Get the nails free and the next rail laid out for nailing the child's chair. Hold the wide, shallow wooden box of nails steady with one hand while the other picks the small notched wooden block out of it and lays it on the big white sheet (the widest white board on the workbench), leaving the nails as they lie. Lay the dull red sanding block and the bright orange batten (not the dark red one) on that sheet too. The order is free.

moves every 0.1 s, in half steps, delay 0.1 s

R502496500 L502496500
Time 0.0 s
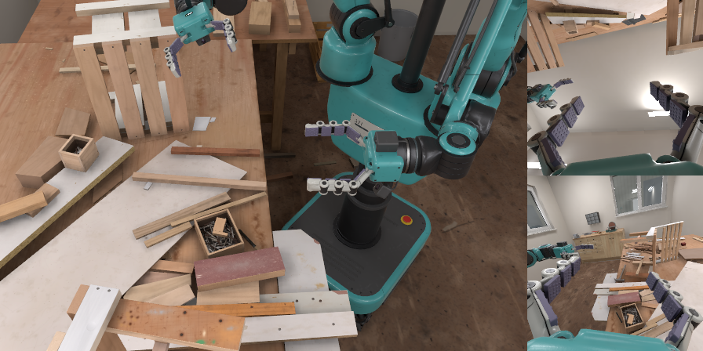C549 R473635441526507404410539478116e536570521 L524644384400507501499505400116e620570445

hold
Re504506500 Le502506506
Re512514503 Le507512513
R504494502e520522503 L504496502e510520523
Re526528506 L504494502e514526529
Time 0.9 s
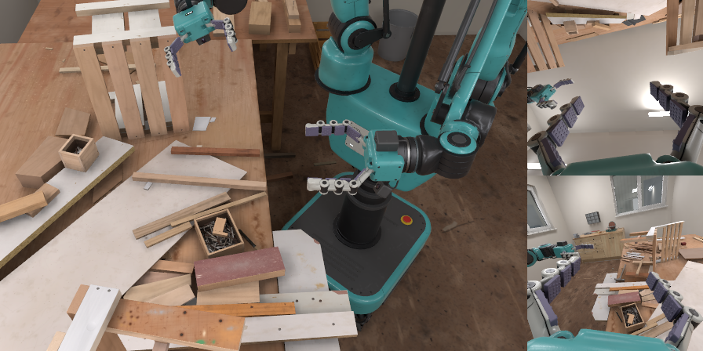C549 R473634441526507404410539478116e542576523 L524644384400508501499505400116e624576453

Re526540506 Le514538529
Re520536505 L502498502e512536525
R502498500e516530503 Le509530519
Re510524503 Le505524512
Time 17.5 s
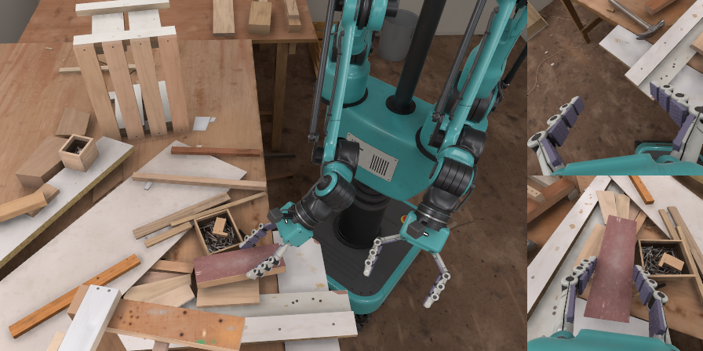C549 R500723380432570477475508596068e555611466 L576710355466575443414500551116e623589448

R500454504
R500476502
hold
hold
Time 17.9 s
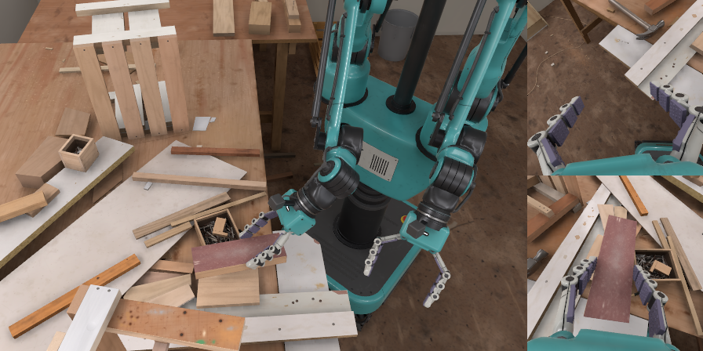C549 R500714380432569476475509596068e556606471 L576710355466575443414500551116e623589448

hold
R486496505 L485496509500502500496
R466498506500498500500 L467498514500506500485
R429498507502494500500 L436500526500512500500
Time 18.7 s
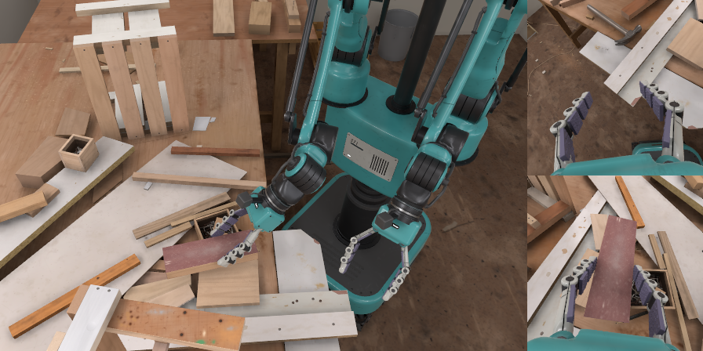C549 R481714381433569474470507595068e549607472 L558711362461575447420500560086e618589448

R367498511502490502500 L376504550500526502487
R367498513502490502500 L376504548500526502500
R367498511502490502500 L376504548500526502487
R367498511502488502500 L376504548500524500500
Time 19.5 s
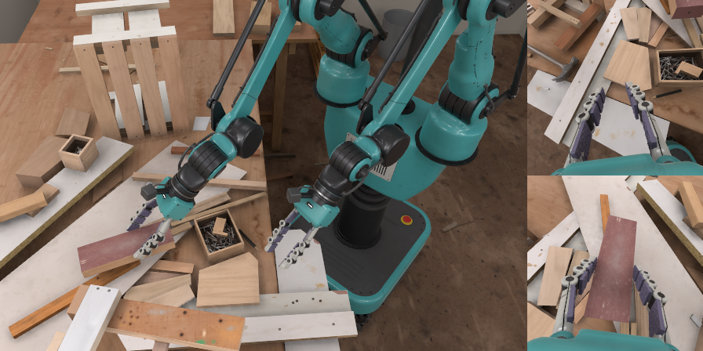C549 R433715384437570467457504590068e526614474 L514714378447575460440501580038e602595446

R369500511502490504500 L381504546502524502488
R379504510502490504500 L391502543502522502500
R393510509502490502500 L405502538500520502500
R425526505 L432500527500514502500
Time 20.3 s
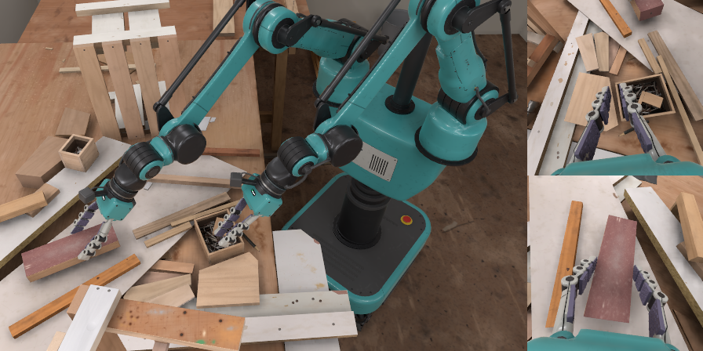C549 R401723387439570463450502586068e508631474 L485716389440575472457500591018e588602445

R504518500 L504496500500500500500
R504506500
hold
R502500500 L502498500
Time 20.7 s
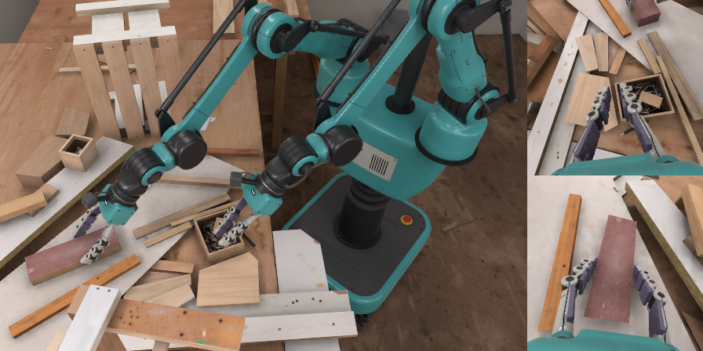C549 R401728387439569462450502586068e507634474 L485716390440575472458500591018e588602445

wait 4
L502496498
L504496498
hold
hold
L502498500
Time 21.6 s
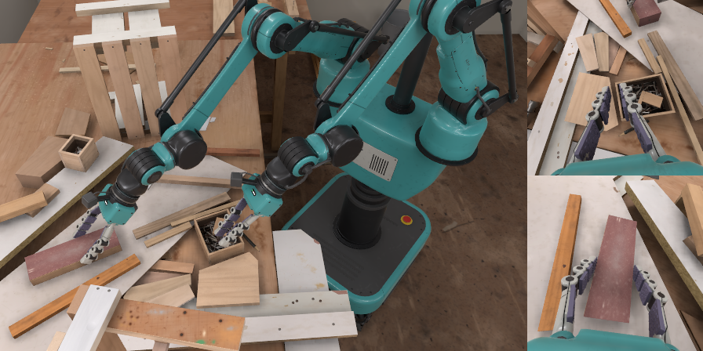C549 R401728387439569462450503586068e507634474 L485716389440575472458500591018e588602445

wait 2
R502500500502498500515 L500508498
R504498500 L498520498
R506482500 L494538498
R512460503502500500512 L494548498
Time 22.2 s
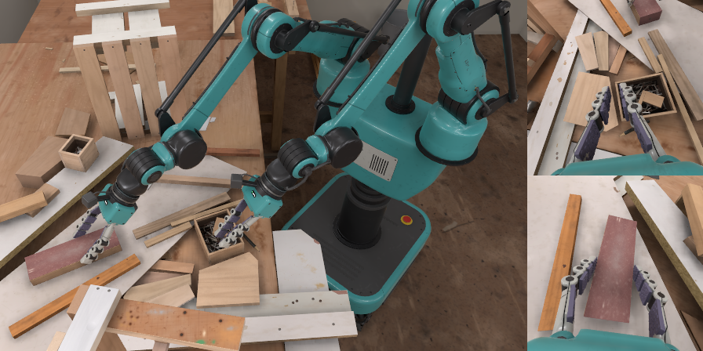C549 R401728387439569462449503586070e507634474 L485717389440575472458500591018e587603444

R523432510498506498500 L494546498
R537418517493514491493 L496536498
R558436524484530477500 L498522500
R576466527476546464495 L500514500
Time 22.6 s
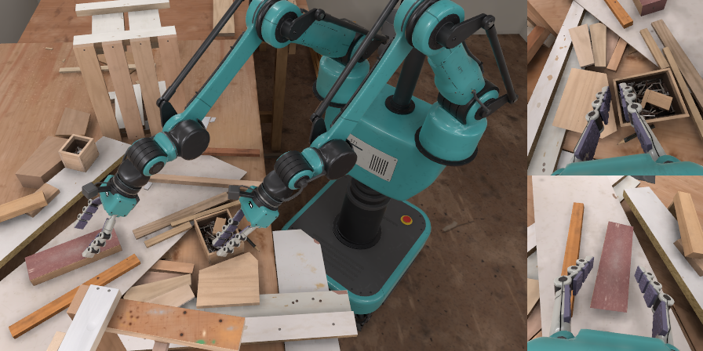C549 R405719388439570463452505588076e510626476 L483726388440575472458500591018e581608441

R588490530471556458500
R592498530469562456494 L502502498502502500482
R594498531469562454500 L502498500
R594498531469562452495 L502496500500500500500
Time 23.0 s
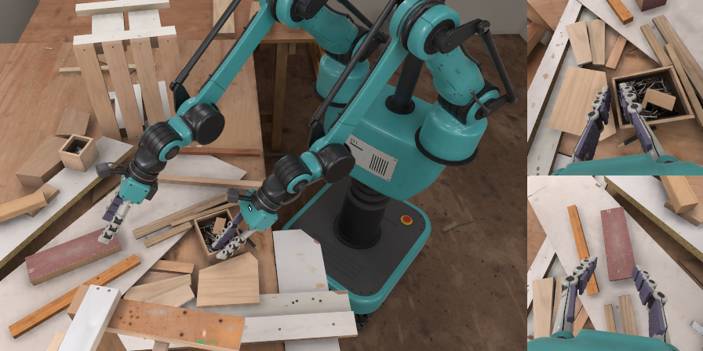C549 R419715393446578469485528595065e517617479 L483728388440575472458500591018e580610440

R594500531467562452500
R594500531467562452494
R596500529467562452500 L502498500
R596498529469562452495
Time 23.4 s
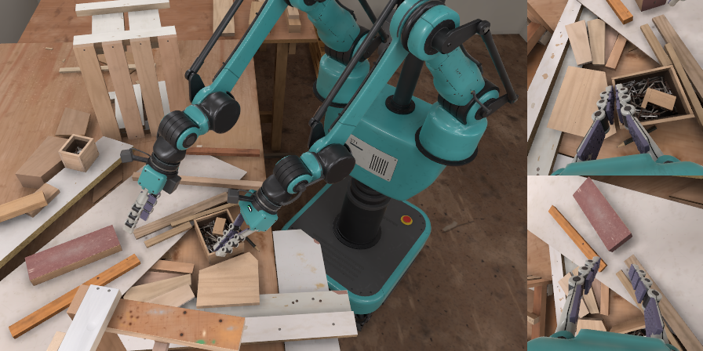C549 R435716399458586470531544584053e523609483 L483728388440575472458500591004e580610440

R596498529469562452500
R594498529467562452495
R594498529467562452500
R594498529467562452494
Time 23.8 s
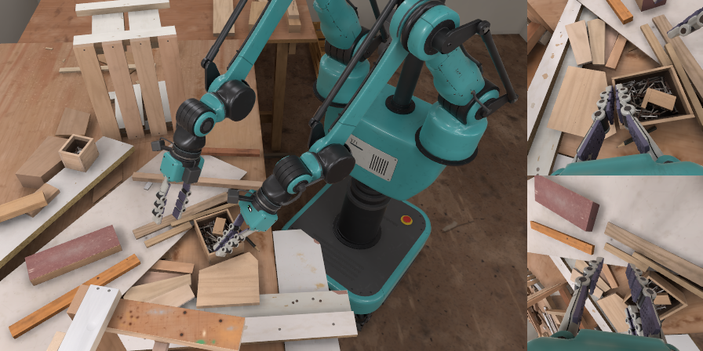C549 R452716404472590466571543555043e528603489 L483728388440575472458500591004e580610440

R594498529467562452500
R592498528467560452495
R584498528471556456500
R575498523475548462500
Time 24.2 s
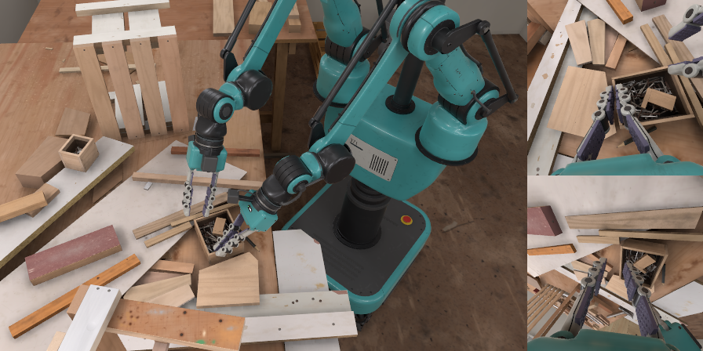C549 R467716408482589458594529520034e534597495 L483728388440575472458500591004e580610440

R555498516482536471500
R535498510487522481500
R520496505495512490500
hold
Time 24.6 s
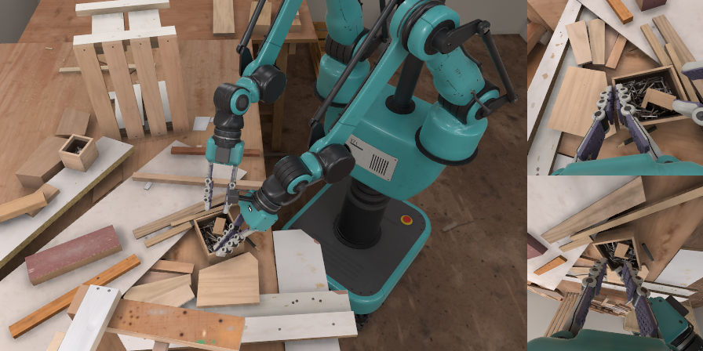C549 R479716412488585448599507489032e537595498 L483728388440575472458500591004e580610440

R506496500498502498500
hold
hold
hold
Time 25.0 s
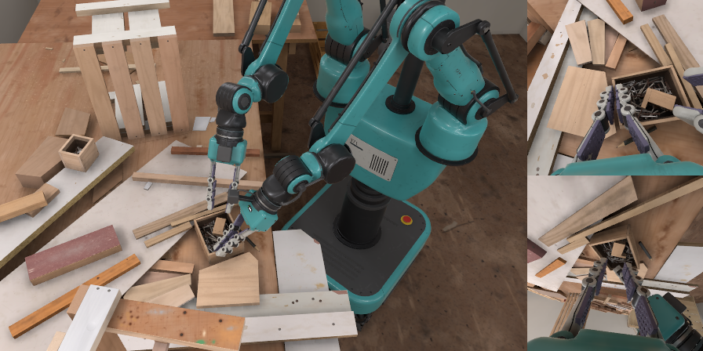C549 R480716412488584447599505486032e537594499 L483728388440575472458500591004e580610440

hold
hold
R504496498
hold
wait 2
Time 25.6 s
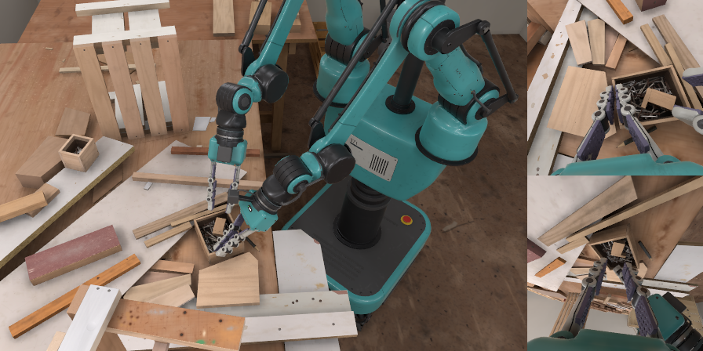C549 R481716412488584447599505486032e537594499 L483728388440575472458500591004e580610440

R502504494
R501512488
R498526478502500500500
R496536472
R496538476
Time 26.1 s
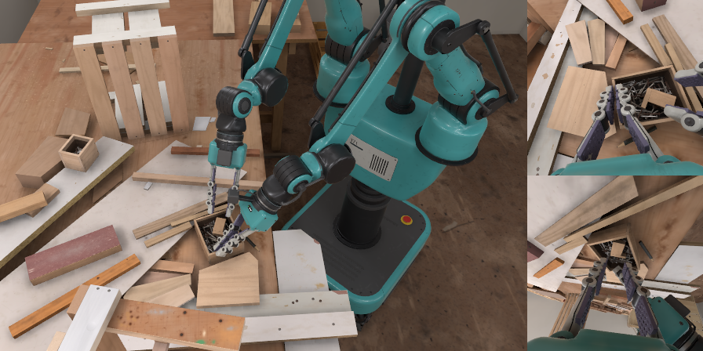C549 R480718410488584447599505486032e535596496 L483728388440575472458500591004e580610440

R497534484
R500528494500498500500
R502524498
R502518502
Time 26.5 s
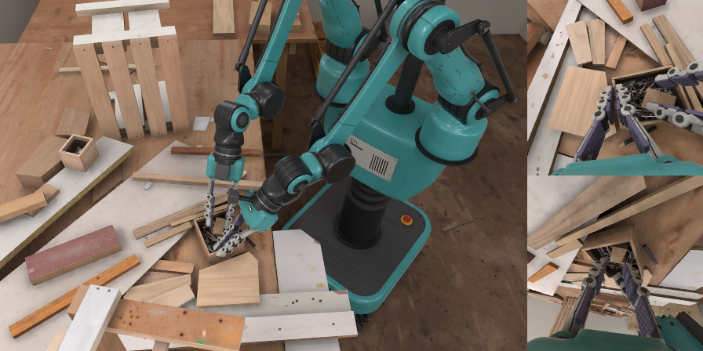C549 R479725407489585448599505486032e531600490 L483728388440575472458500591004e580610440

R502512502
hold
R502500500
hold
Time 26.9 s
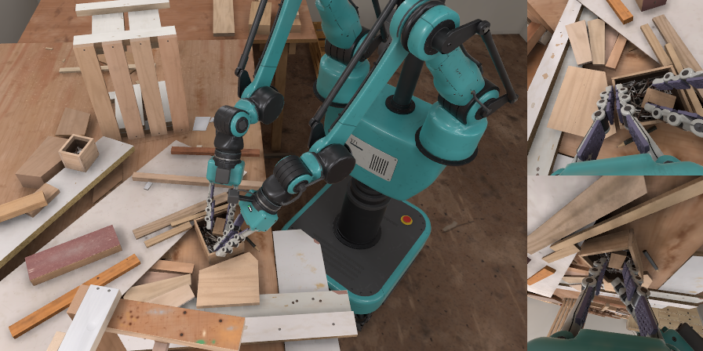C549 R479728407489585448599505487032e530602489 L483728388440575472458500591004e580610440

R502498500500500500468
R502496500
hold
hold
hold
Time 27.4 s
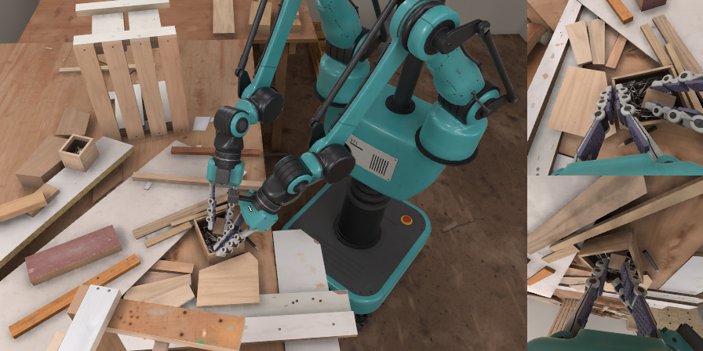C549 R480728407489585448599505487024e530602488 L483728388440575472458500591004e580610440

hold
R502492500
R502484500
R502470502
R504452506
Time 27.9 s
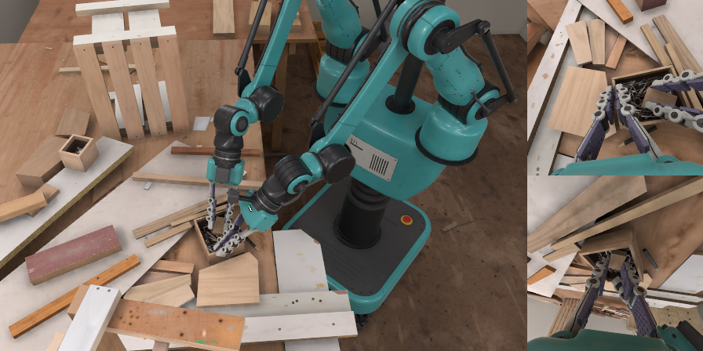C549 R480727407489585448599505487024e530602489 L483728388440575472458500591004e580610440

R505440512
R507440519
R505454518
R503474512
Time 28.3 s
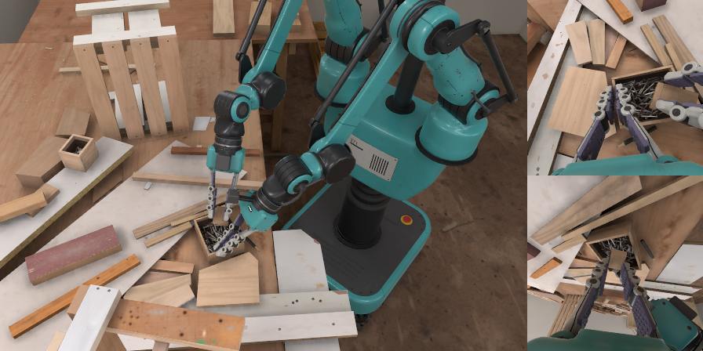C549 R480718409489585448599505487024e535597495 L483728388440575472458500591004e580610440

hold
hold
hold
R488498503
R469498508
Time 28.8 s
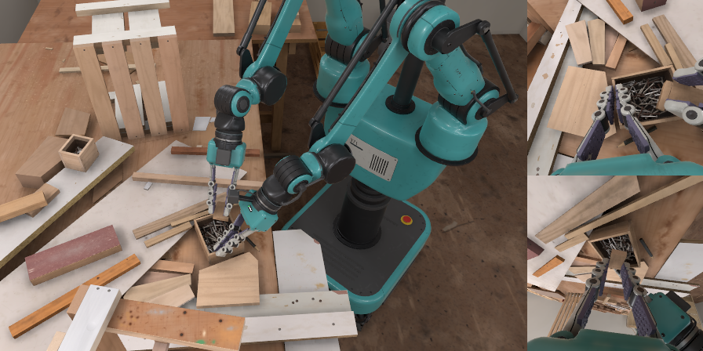C549 R480716410489585448599505487024e537595497 L483728388440575472458500591004e580610440

R439500516496502500500
R412502522
R392502529494502498500
R382502530494502498500
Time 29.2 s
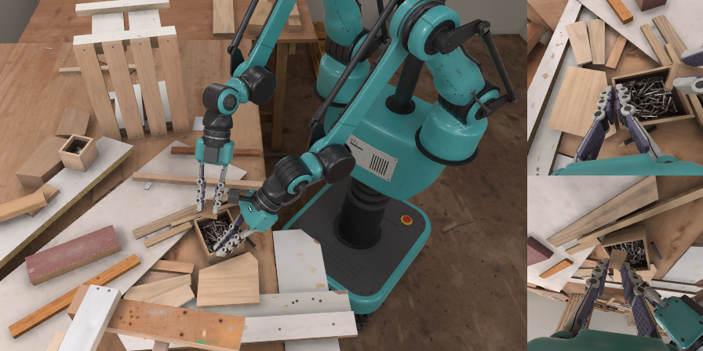C549 R471716412489584447599504486024e532597497 L483728388440575472458500591004e580610440

R378502532492504499500
R376502532494504500500
R376502532494504500500
R380504530494502500500
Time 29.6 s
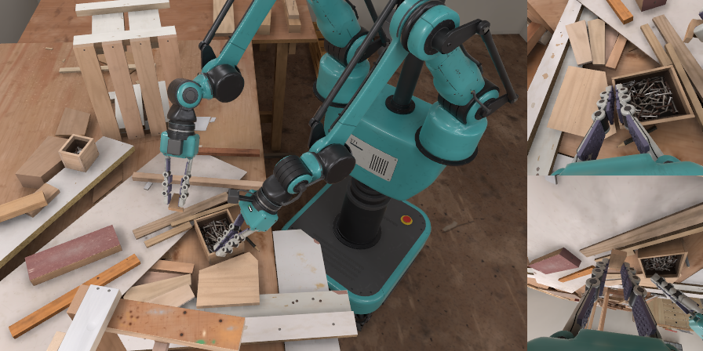C549 R452717417490582444599502485024e521603498 L483728388440575472458500591004e580610440

R392510527494502500500
R408518524494502500500
R439532516
R467544510
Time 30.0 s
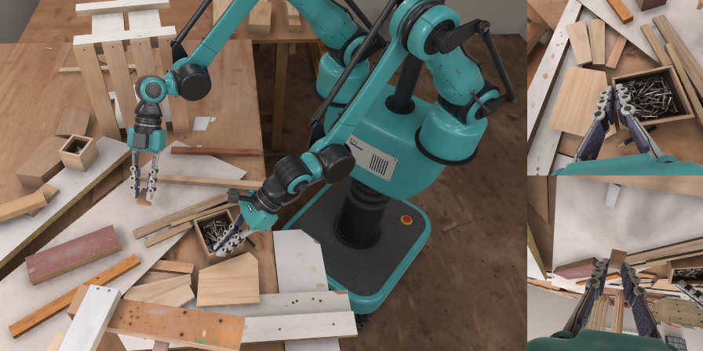C549 R428720422490580441599500484024e509611499 L483728388440575472458500591004e580610440

R490548503
R498544502
R500530500
R502518500
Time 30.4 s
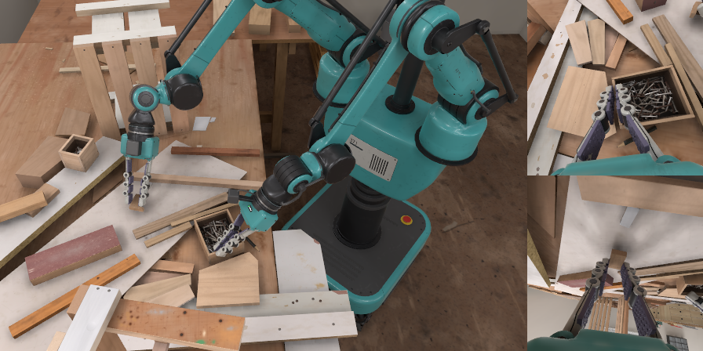C549 R424728424490579440599500483024e503617498 L483728388440575472458500591004e580610440

hold
hold
hold
R502498500500500500516
hold
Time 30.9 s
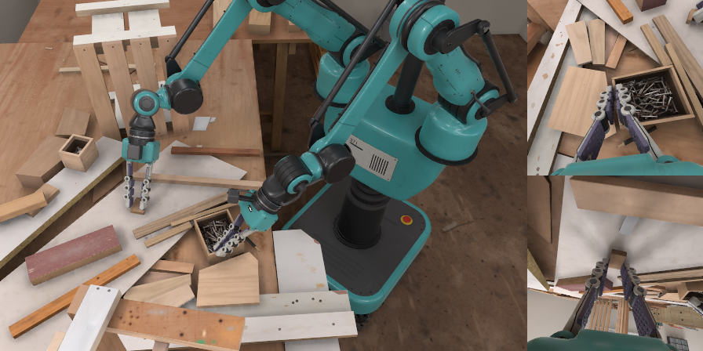C549 R424731424490579440599500483024e502619497 L483728388440575472458500591004e580610440

hold
hold
R502494500 L502498500500500500512
R504482502
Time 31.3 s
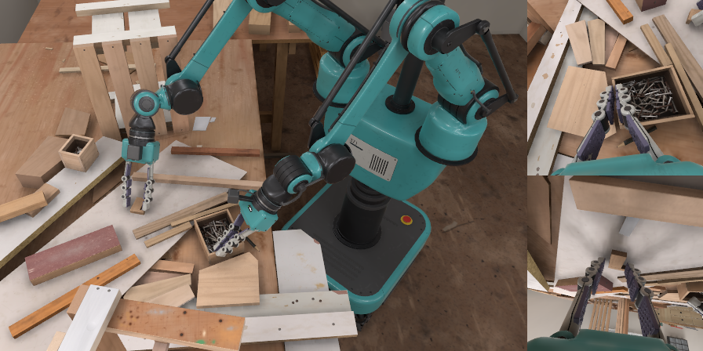C549 R424731424490579440599500483040e502619497 L483728388440575472458500591004e580610440

R504464506 L502496500
R505432514 L504482502
R506404522 L510462505
R508390527 L516432507
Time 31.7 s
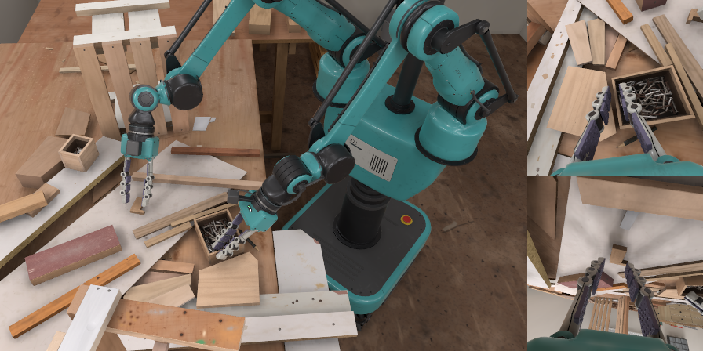C549 R424726424490579440599500483040e504615499 L483728388440575472458500591018e580610441

R508392529 L523406510
R506414522 L529394512
R505440516 L531396512
R503468508 L525416510
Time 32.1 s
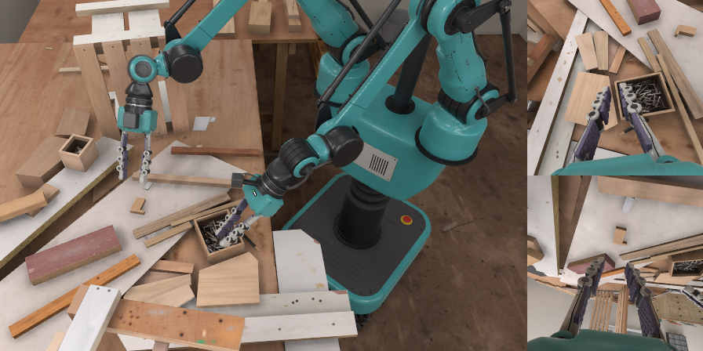C549 R425710429490580440599500483040e513605505 L485716390440575472458500591018e590601446

L518440507
L510468505
hold
L502494500
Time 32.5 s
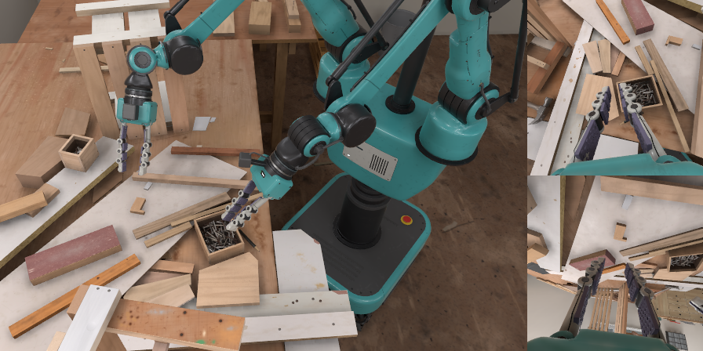C549 R425705430490579440599500483040e514604506 L490703391440575472458500591018e598595451

hold
hold
hold
hold
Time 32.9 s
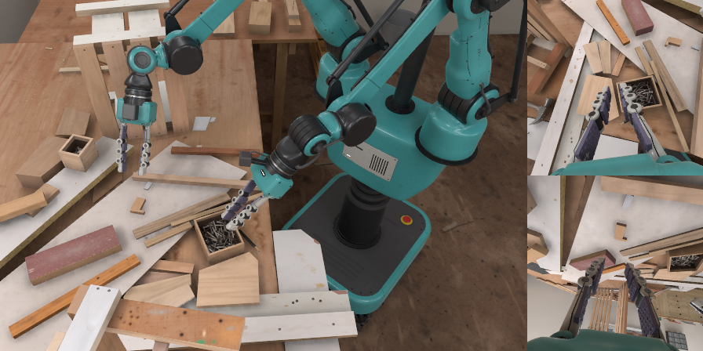C549 R425705430490579440599500483040e514604506 L489702391440575472458500591018e599595451

hold
hold
hold
hold
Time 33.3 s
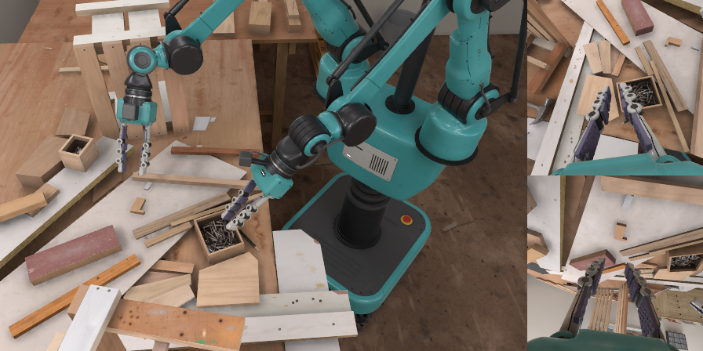C549 R425705430490579440599500483040e514604506 L490702391440575472458500591018e599595451

done
